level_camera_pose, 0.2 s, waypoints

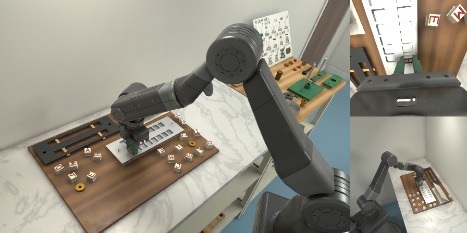R -49 723 683, 0 100 0, 69 0 -73, 21. Base. Camera 1588, 9 63 77, 99 -14 0
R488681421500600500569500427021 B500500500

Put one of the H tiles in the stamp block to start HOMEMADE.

R488681421500600500569500428034
